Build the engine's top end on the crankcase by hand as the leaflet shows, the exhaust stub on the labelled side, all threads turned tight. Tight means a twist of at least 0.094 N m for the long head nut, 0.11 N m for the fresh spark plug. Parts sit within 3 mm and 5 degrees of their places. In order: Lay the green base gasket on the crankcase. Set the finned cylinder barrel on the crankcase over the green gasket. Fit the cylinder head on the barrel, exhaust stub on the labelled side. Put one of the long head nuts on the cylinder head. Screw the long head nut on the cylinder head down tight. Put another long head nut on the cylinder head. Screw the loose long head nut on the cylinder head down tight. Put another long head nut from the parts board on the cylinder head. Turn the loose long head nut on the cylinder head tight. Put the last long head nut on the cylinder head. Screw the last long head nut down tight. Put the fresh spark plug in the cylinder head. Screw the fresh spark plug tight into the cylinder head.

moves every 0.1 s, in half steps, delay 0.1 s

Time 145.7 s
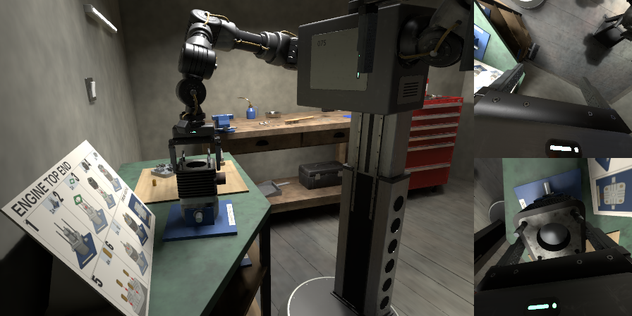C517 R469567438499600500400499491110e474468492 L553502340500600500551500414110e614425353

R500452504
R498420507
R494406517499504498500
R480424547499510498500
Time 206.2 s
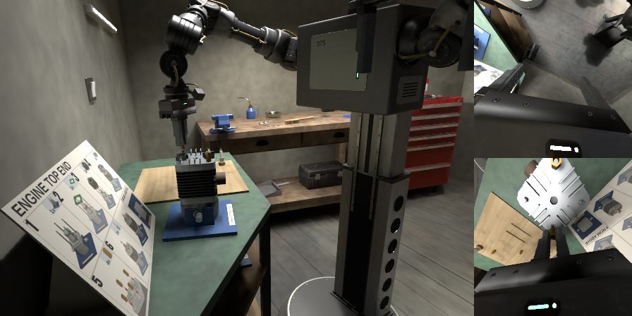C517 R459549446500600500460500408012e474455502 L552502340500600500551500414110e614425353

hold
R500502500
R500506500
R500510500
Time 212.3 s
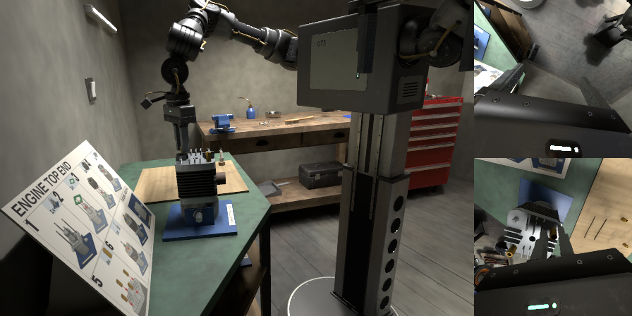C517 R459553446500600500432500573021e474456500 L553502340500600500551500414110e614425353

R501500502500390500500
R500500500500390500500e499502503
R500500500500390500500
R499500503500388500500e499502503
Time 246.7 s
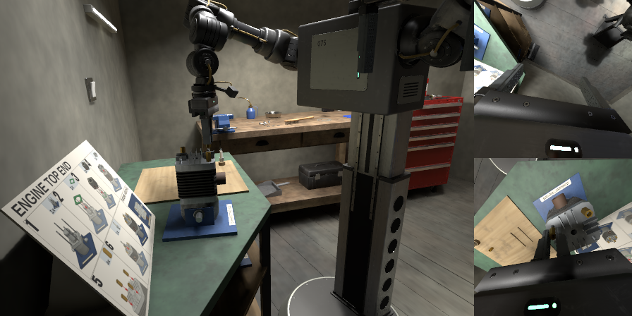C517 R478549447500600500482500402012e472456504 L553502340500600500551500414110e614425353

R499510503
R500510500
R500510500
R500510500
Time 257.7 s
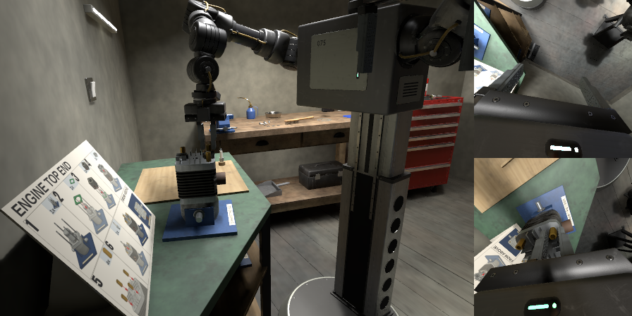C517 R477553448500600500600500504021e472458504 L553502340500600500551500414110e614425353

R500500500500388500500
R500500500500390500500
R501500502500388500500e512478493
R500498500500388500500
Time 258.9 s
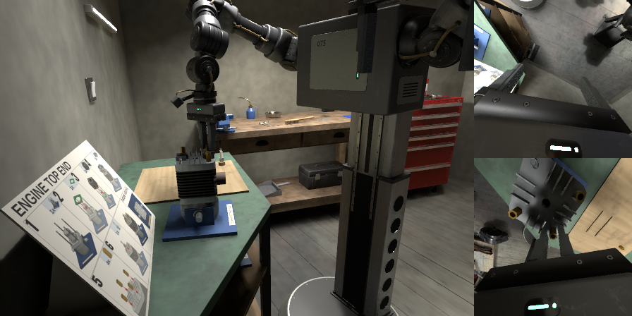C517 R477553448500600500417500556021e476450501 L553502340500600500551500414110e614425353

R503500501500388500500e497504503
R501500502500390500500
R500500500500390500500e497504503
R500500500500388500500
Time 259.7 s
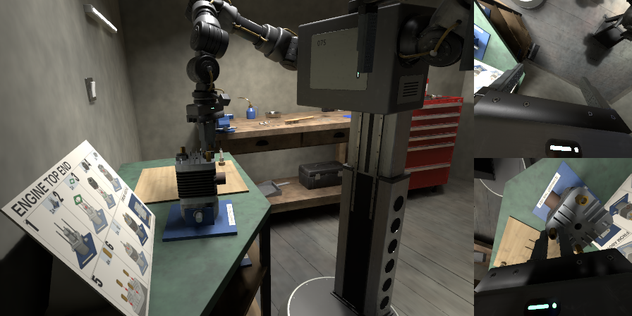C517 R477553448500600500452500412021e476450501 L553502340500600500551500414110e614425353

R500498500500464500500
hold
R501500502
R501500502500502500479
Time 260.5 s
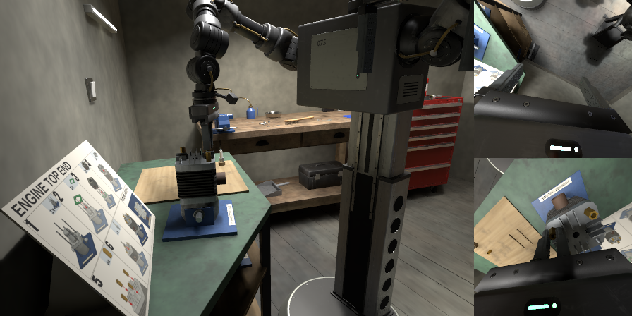C517 R477553448500600500480500402012e477449500 L553502340500600500551500414110e614425353

hold
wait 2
R500500500500546500500
R500500500500592500500
R500500500500610500500
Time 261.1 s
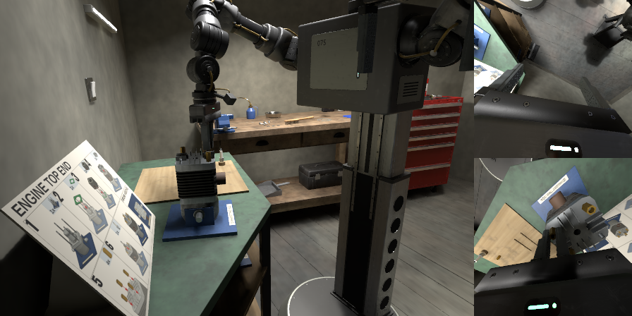C517 R477553448500600500458500409012e476450501 L553502340500600500551500414110e614425353

R500500500500610500500
R500500500500610500500
R500500500500612500500
R500500500500612500500e492516507
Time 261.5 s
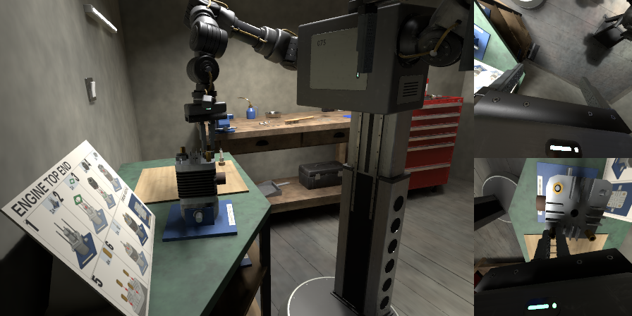C517 R477553448500600500405500470012e473455502 L553502340500600500551500414110e614425353

R500500500500610500500
R500500500500612500500
R500500500500610500500
R502500499500612500500
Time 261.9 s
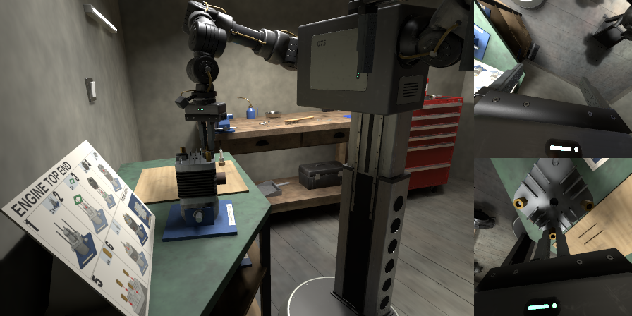C517 R477553448500600500414500550012e472459504 L553502340500600500551500414110e614425353

R502498499500612500500e493514505
R502498499500612500500e501494502
R502498499500610500500
R502498499500610500500e498506501
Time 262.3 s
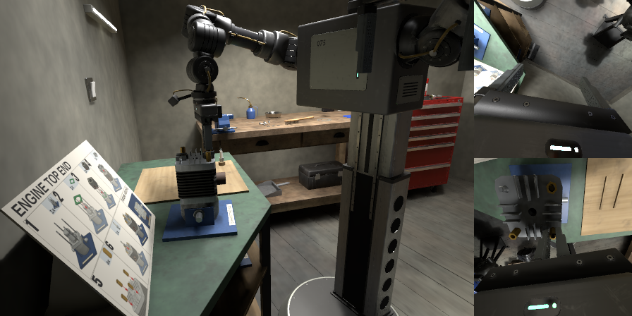C517 R477553448500600500480500598012e470461504 L553502340500600500551500414110e614425353

R502498499500612500500e502494499
R502498499500612500500
R502498499500612500500e502496499
R502498499500610500500e503494497
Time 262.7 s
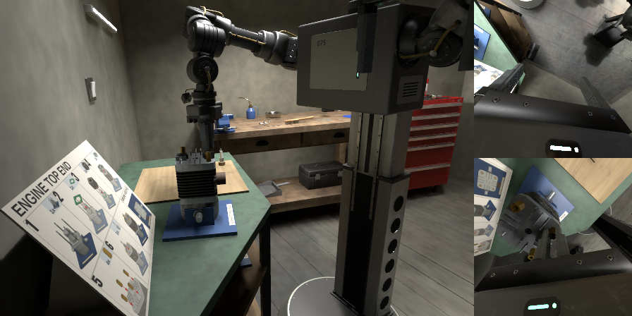C517 R477553448500600500559500580012e470462505 L553502340500600500551500414110e614425353

R502498499500612500500
R502498499500610500500e503494497
R502498499500610500500
R502498499500612500500e501500497
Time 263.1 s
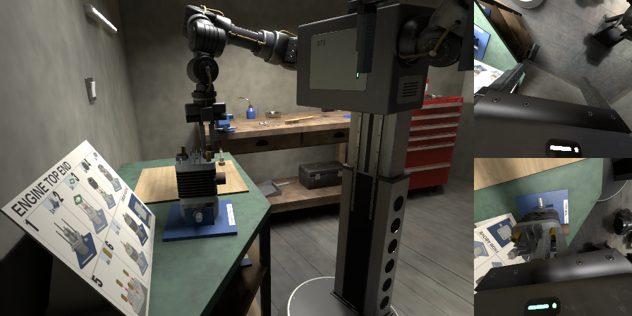C517 R477553448500600500599500510012e470462505 L553502340500600500551500414110e614425353

R502498499500608500500e503494497
R502498499500588500500
R500498500500564500510
R500498500500536500509
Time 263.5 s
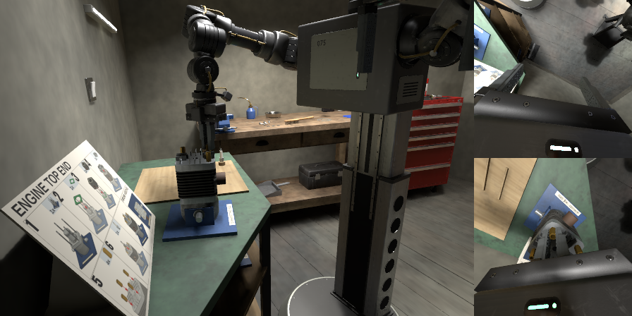C517 R477553448500600500581500442012e470462504 L553502340500600500551500414110e614425353

hold
hold
R500500500500492500500
R500500500500454500500e507484495
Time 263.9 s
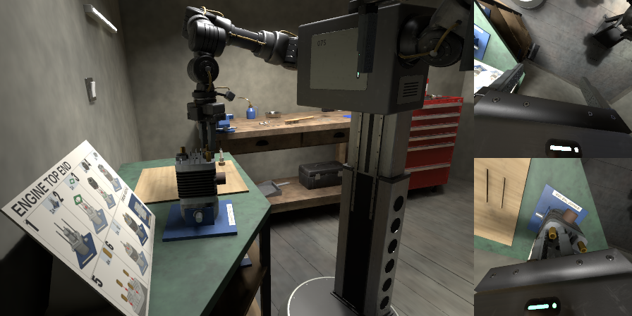C517 R477553448500600500575500434021e470463505 L553502340500600500551500414110e614425353

R500500500500412500500
R501498502500392500500
R503500501502388499500
R500500500500388500500e512476491
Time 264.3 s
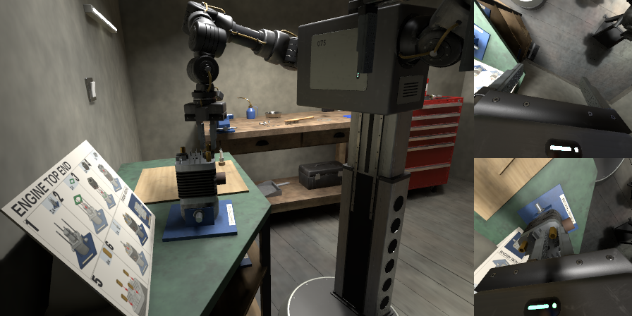C517 R477553448500600500600500492021e471459504 L553502340500600500551500414110e614425353

R500500500500388500500
R501500502500388500500
R500500500500388500500
R500498500500388500500e512478493
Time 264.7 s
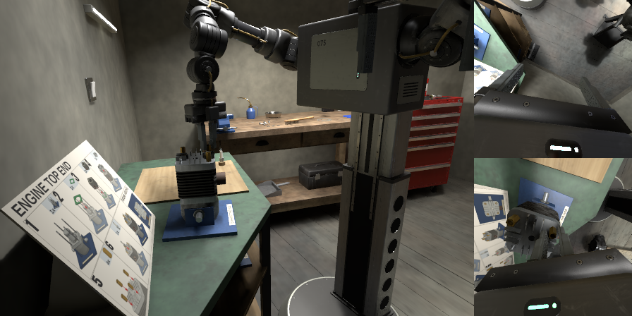C517 R477553448500600500572500570021e473455503 L553502340500600500551500414110e614425353

R500498500500390500500
R500500500500388500500
R500500500500390500500e504492499
R501500502500388500500
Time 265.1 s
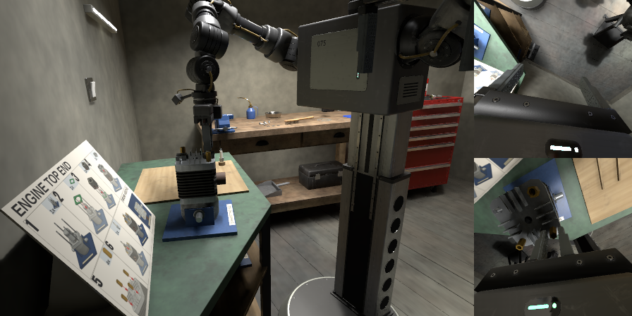C517 R477553447500600500496500600021e476451501 L553502340500600500551500414110e614425353

R499500503500390500500e499498503
R500498500500388500500
R500500500499390498500e497504503
R500500500499390498500e495506504
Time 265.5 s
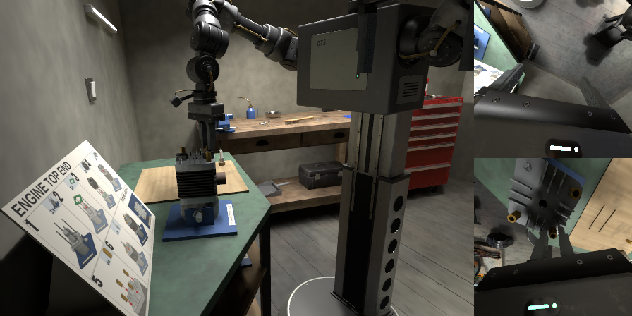C517 R477553448500600500424500565021e476450501 L553502340500600500551500414110e614425353

R500500500500388500500
R500500500498386501500e500500500
R502500499500388500500
R501500502500390500500e497504503
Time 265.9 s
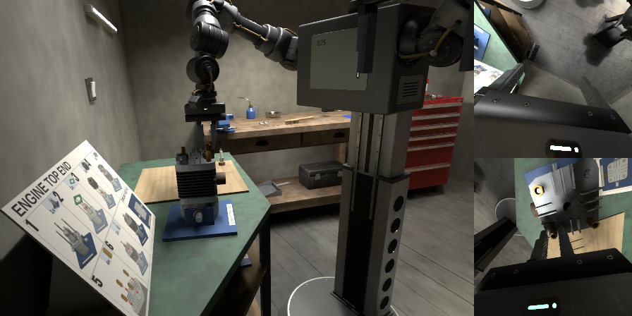C517 R477553448500600500401500486021e476450501 L553502340500600500551500414110e614425353

R500498500500390500500
R500500500500390500500e499502503
R500500500500392500500
R501500502500410500500
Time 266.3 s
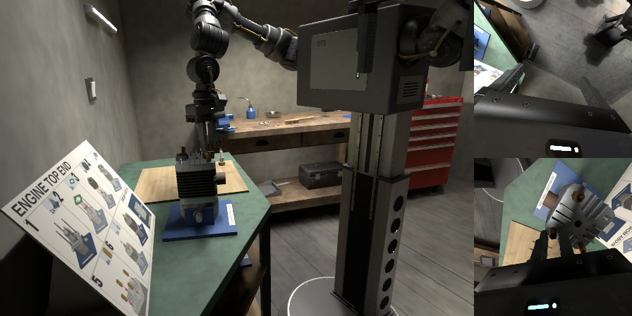C517 R477553448500600500443500418021e476450501 L553502340500600500551500414110e614425353

R500498500500436500500
R500500500500466500500
R500500500500488500500
hold
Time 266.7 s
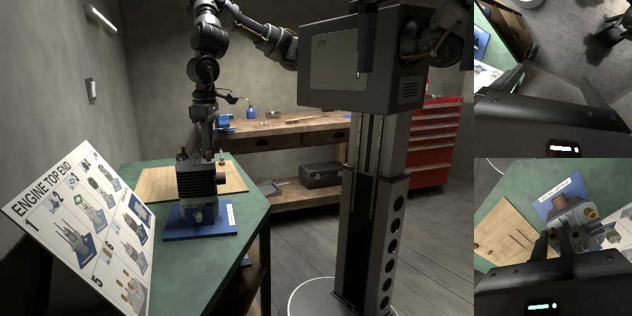C517 R477553448500600500480500402021e477449500 L553502340500600500551500414110e614425353

R501500502500500500479
hold
hold
hold
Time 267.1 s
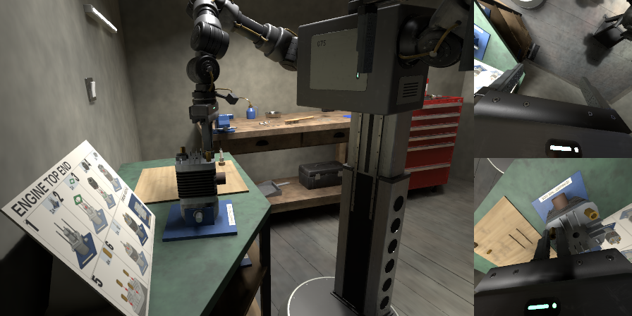C517 R477553448500600500481500402012e477448500 L553502340500600500551500414110e614425353

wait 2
R500498500500548500500
R500498500500594500500
R500498500499610498500
R500498500499612498500
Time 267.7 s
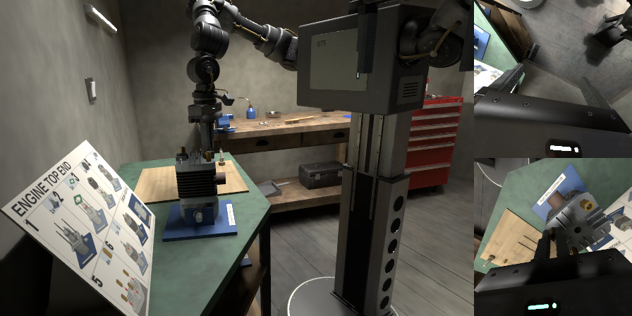C517 R477553448500600500449500414012e476451501 L553502340500600500551500414110e614425353

R500498500500612500500
R500498500500610500500
R500498500500610500500
R501498502500612500500
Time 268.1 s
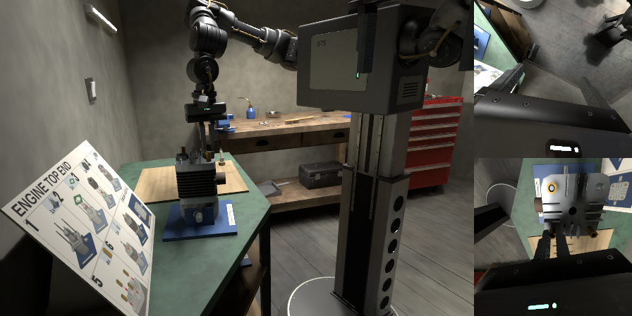C517 R477553448500600500402500480012e473456503 L553502340500600500551500414110e614425353

R501498502500610500500e491518506
R501498502500610500500
R503498501500612500500
R503498501500612500500e494516502
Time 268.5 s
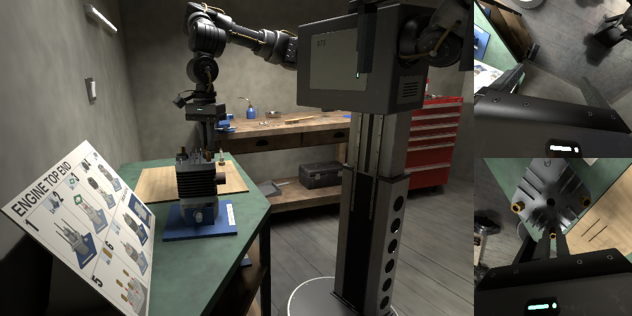C517 R477553448500600500420500559012e471460504 L553502340500600500551500414110e614425353

R503498501500612500500e503494497
R503498501500612500500
R502498499500612500500e500502500
R502498499500612500500e503494497
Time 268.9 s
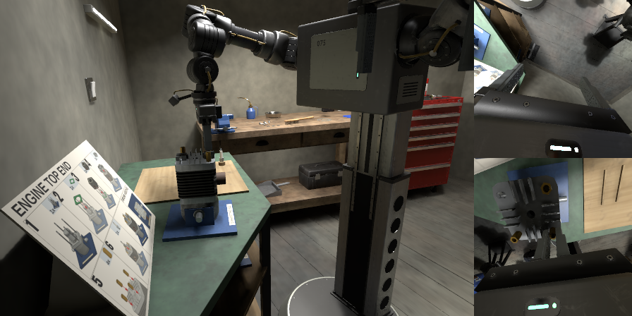C517 R477553448500600500490500600012e470462505 L553502340500600500551500414110e614425353

R502498499500610500500
R502498499500610500500e500500500
R502498499500612500500e503494497
R502498499500612500500
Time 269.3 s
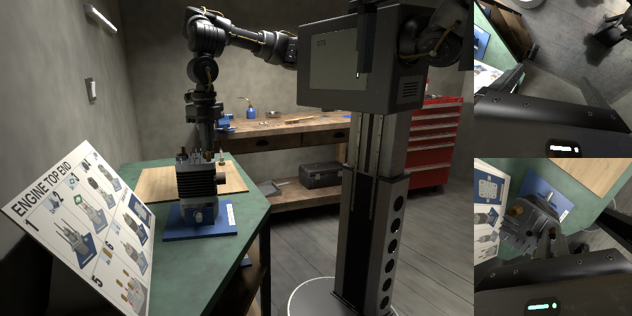C517 R477553448500600500568500574012e470462505 L553502340500600500551500414110e614425353

R502498499500612500500e502496499
R502498499500610500500
R502498499500610500500e500500500
R502498499500606500500e503492497
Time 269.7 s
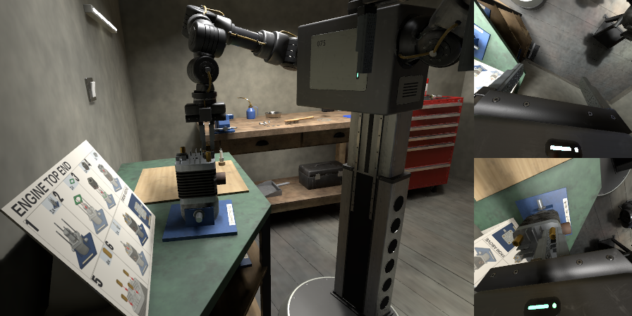C517 R477553448500600500600500499012e470462504 L553502340500600500551500414110e614425353

R502498499500590500500
R499496498500564500510
R499496498500536500509
hold
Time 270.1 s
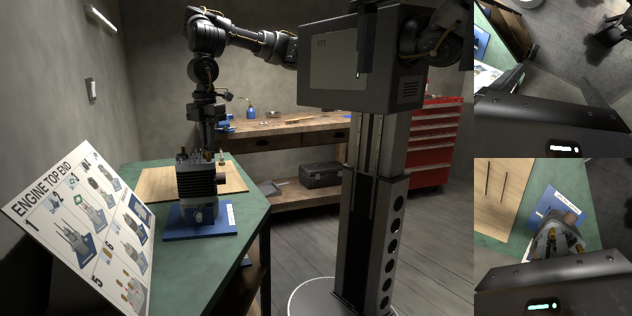C517 R477553448500600500578500438012e470463504 L553502340500600500551500414110e614425353

hold
R501502502500492500500
R501502502500454500500e504488499
R501500502500412500500
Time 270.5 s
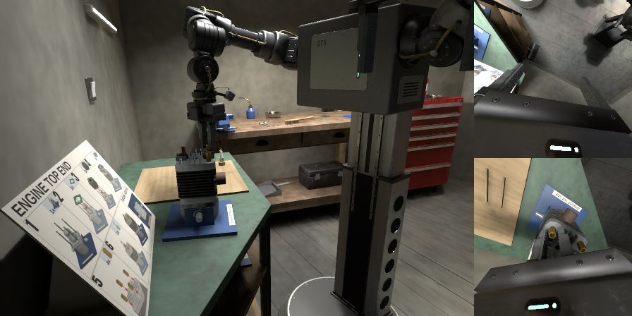C517 R477553448500600500576500435021e470463504 L553502340500600500551500414110e614425353

R500498500500392500500
R500500500500390500500e509478496
R500500500500388500500
R501498502500390500500
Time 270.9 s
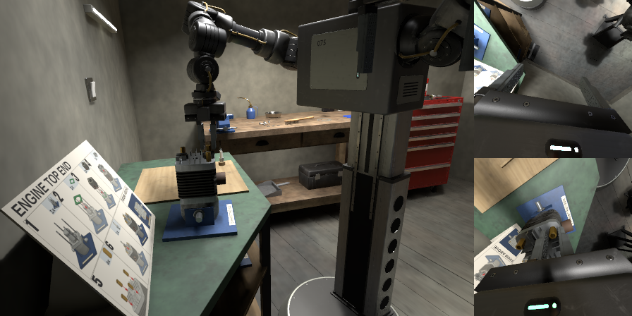C517 R477553448500600500600500503021e472458504 L553502340500600500551500414110e614425353

R501500502500388500500e510478494
R500500500500388500500
R500498500500388500500
R500498500500390500500e512478493
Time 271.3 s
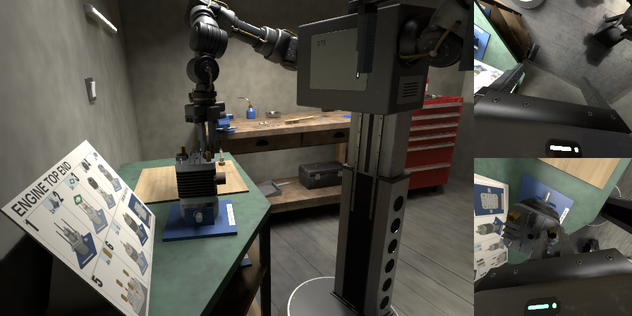C517 R477553448500600500564500577021e474454502 L553502340500600500551500414110e614425353

R500500500500390500500
R500500500500388500500e505492496
R501500502500388500500
R501500502500390500500e500500500
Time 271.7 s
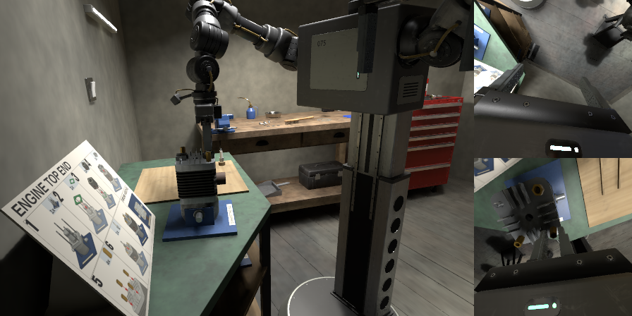C517 R477553448500600500487500599021e476451501 L553502340500600500551500414110e614425353

R500500500500388500500
R500500500500388500500e500498500
R500498500500388500500e497504503
R500500500500388500500
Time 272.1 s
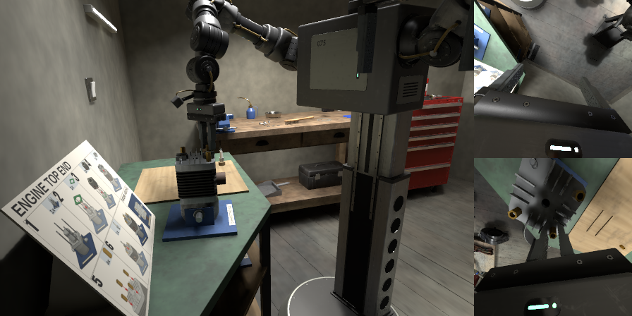C517 R477553448500600500417500556021e476450501 L553502340500600500551500414110e614425353

R500500500499388498500e497504503
R500498500499388498500
R500500500500390500500e497502503
R500500500500390500500
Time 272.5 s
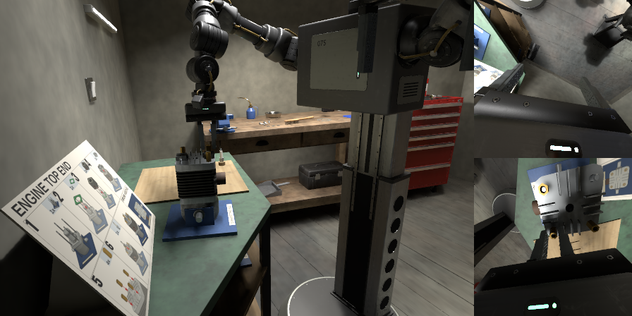C517 R477553448500600500403500476021e476450501 L553502340500600500551500414110e614425353

R500500500500388500500e500500500
R500500500500392500500e499502503
R501500502500412500500
R501500502500434500500
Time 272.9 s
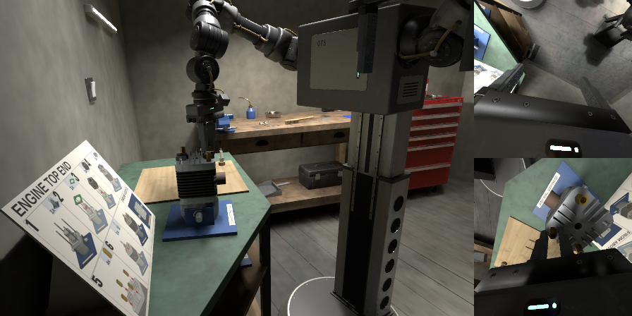C517 R477553448500600500451500413021e476450501 L553502340500600500551500414110e614425353

R500500500500466500500
hold
hold
R500498500500500500479
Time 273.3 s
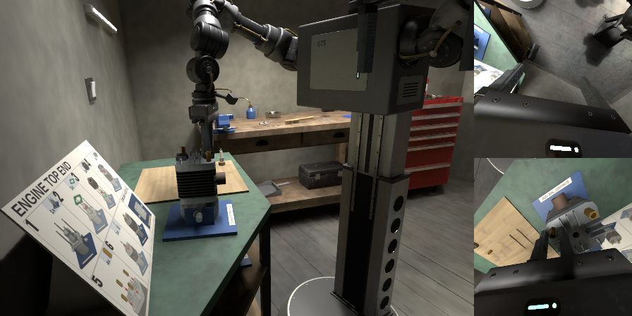C517 R477553448500600500480500402021e477449500 L553502340500600500551500414110e614425353

hold
R501500502
hold
hold
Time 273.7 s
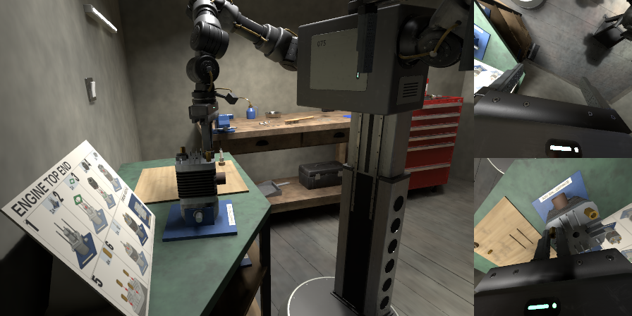C517 R477553448500600500480500402012e477449501 L553502340500600500551500414110e614425353

hold
R500500500500542500500
R500500500500582500500
R500500500500596500500
R500500500500596500500
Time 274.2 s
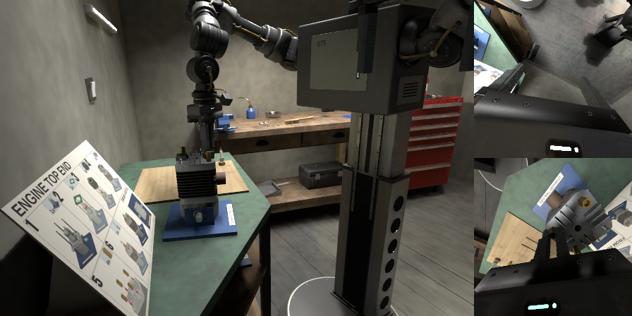C517 R477553448500600500444500417012e476451501 L553502340500600500551500414110e614425353

R500500500500598500500
R500500500500596500500e491514506
R500500500500596500500
R500500500500596500500
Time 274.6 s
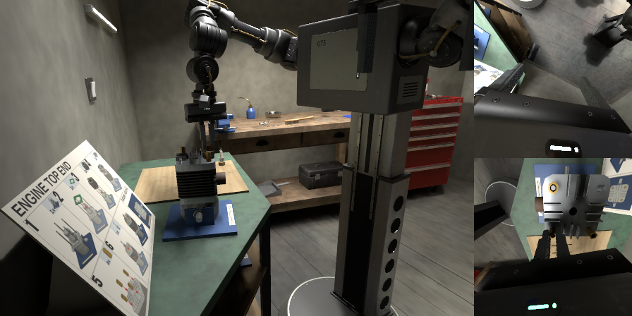C517 R477553448500600500403500475012e473455503 L553502340500600500551500414110e614425353

R500500500500600500500
R500500500500598500500
R500500500500598500500e496510501
R502500499500598500500
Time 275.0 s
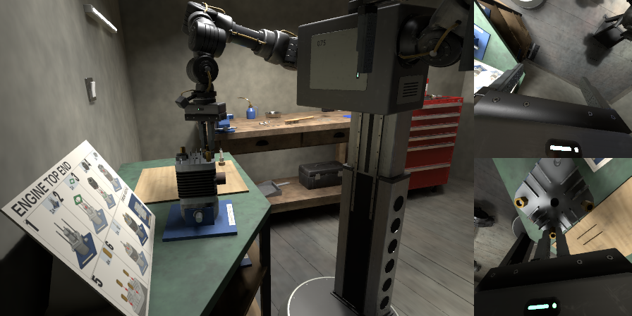C517 R477553448500600500412500547012e471460504 L553502340500600500551500414110e614425353

R502500499500598500500
R502500499500598500500e498506501
R502500499500596500500e503494497
R502500499500598500500
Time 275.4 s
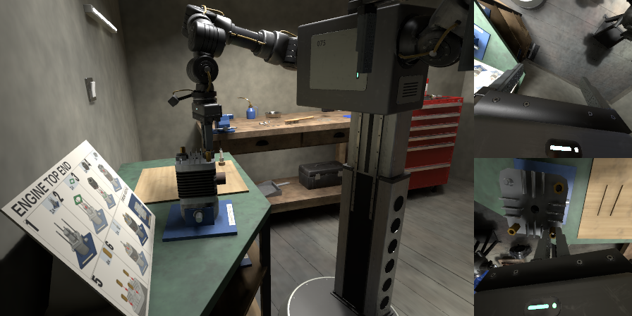C517 R477553448500600500466500594012e470461504 L553502340500600500551500414110e614425353

R502500499500598500500e500502500
R502500499500598500500e503494497
R502500499500598500500
R502500499500598500500e499504498
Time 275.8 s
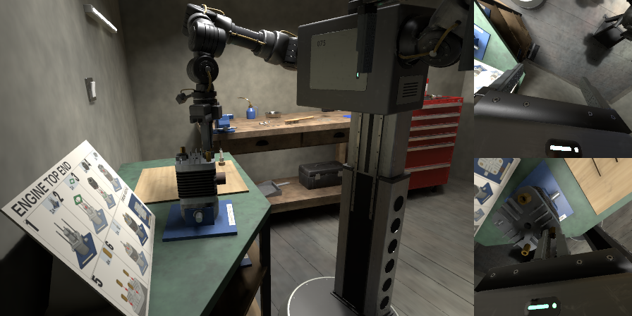C517 R477553448500600500538500593012e471461504 L553502340500600500551500414110e614425353

R502498499500598500500e502496499
R502498499500594500500
R502498499500568500500
R502498499500540500500
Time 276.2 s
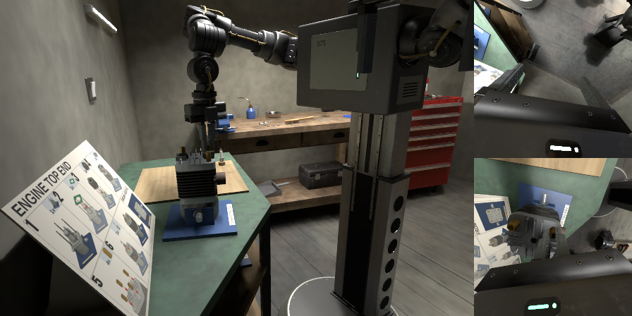C517 R477553448500600500589500546012e470462505 L553502340500600500551500414110e614425353

R502498499500528500500
R502498499500524500500e504488499
R502498499500524500500e507482495
R502498499500524500500
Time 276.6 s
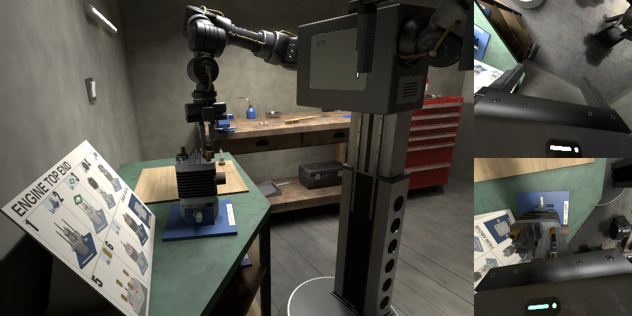C517 R477553448500600500596500527012e470462504 L553502340500600500551500414110e614425353

R502498499500524500500
R502498499500524500500
R502498499500518500500e500500500
R502498499500512500500
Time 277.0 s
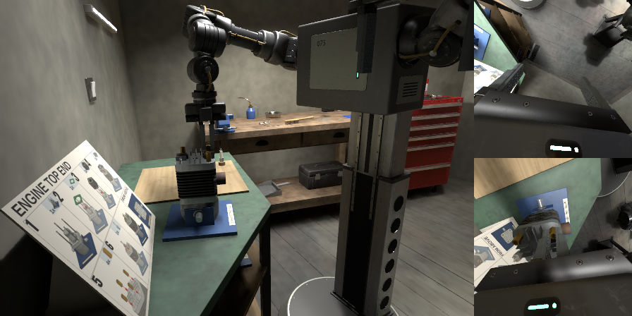C517 R477553448500600500600500510012e470462504 L553502340500600500551500414110e614425353

R502498499500510500500
R502500499500496500500
hold
hold
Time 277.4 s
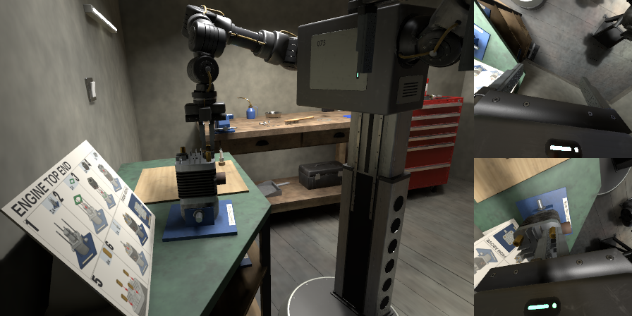C517 R477553448500600500600500508012e470462504 L553502340500600500551500414110e614425353

hold
hold
R502500499500508500500
R502500499500516500500
R502500499500520500500
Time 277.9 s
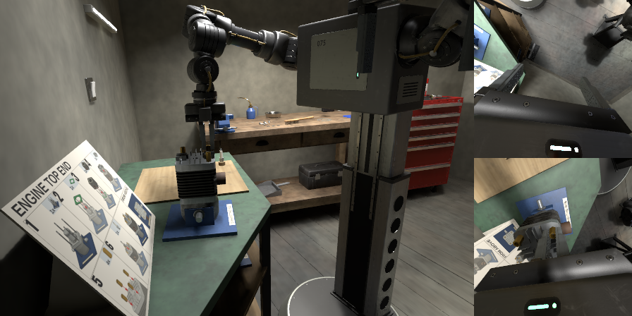C517 R477553448500600500600500505012e470462504 L553502340500600500551500414110e614425353

R502500499500520500500
R502500499500514500500
hold
hold
